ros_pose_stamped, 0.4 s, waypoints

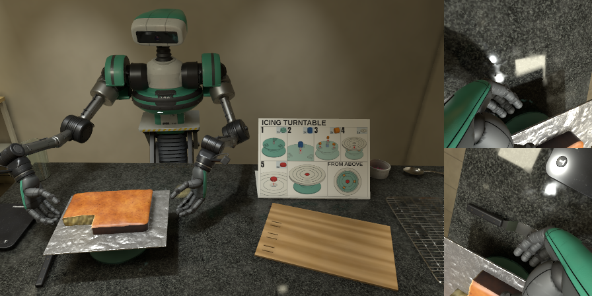R 665 -312 121, 39 88 -26, 13 -34 -93, 55, tips 15 12 124, 21 82 125, 4 82 125, -13 80 122, -27 83 109. L 656 67 118, 53 -81 -23, -7 -31 95, 54, tips 15 -13 124, 21 -82 125, 4 -82 125, -12 -82 122, -28 -84 110. Base. Camera 1527 146 787, -88 6 -48, 7 100 0
right_pose: {position: {x: 0.6650, y: -0.3117, z: 0.1209}, orientation: {x: -0.792, y: 0.066, z: -0.202, w: 0.572}}
right_gripper: {position: 0.0550}
right_thumb: {thumb_x: 0.0152, thumb_y: 0.0120, thumb_z: 0.1240}
right_index: {index_x: 0.0212, index_y: 0.0820, index_z: 0.1251}
right_middle: {middle_x: 0.0040, middle_y: 0.0818, middle_z: 0.1252}
right_ring: {ring_x: -0.0126, ring_y: 0.0803, ring_z: 0.1221}
right_little: {little_x: -0.0272, little_y: 0.0828, little_z: 0.1092}
left_pose: {position: {x: 0.6559, y: 0.0670, z: 0.1181}, orientation: {x: 0.773, y: 0.136, z: 0.244, w: 0.569}}
left_gripper: {position: 0.0537}
left_thumb: {thumb_x: 0.0150, thumb_y: -0.0129, thumb_z: 0.1243}
left_index: {index_x: 0.0209, index_y: -0.0817, index_z: 0.1255}
left_middle: {middle_x: 0.0035, middle_y: -0.0815, middle_z: 0.1249}
left_ring: {ring_x: -0.0122, ring_y: -0.0818, ring_z: 0.1218}
left_little: {little_x: -0.0277, little_y: -0.0844, little_z: 0.1097}
base: {forward: 0.0000, left: 0.0000, turn_left: 0.000}

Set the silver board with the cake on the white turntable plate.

right_pose: {position: {x: 0.6254, y: -0.3076, z: 0.1730}, orientation: {x: -0.792, y: 0.065, z: -0.201, w: 0.573}}
right_gripper: {position: 0.0595}
right_thumb: {thumb_x: 0.0153, thumb_y: 0.0092, thumb_z: 0.1239}
right_index: {index_x: 0.0212, index_y: 0.0842, index_z: 0.1250}
right_middle: {middle_x: 0.0042, middle_y: 0.0843, middle_z: 0.1252}
right_ring: {ring_x: -0.0126, ring_y: 0.0839, ring_z: 0.1218}
right_little: {little_x: -0.0272, little_y: 0.0869, little_z: 0.1092}
left_pose: {position: {x: 0.6155, y: 0.0792, z: 0.1695}, orientation: {x: 0.773, y: 0.136, z: 0.244, w: 0.570}}
left_gripper: {position: 0.0594}
left_thumb: {thumb_x: 0.0151, thumb_y: -0.0097, thumb_z: 0.1242}
left_index: {index_x: 0.0208, index_y: -0.0841, index_z: 0.1254}
left_middle: {middle_x: 0.0036, middle_y: -0.0843, middle_z: 0.1248}
left_ring: {ring_x: -0.0122, ring_y: -0.0850, ring_z: 0.1217}
left_little: {little_x: -0.0280, little_y: -0.0865, little_z: 0.1088}
base: {forward: 0.0000, left: 0.0001, turn_left: 0.000}
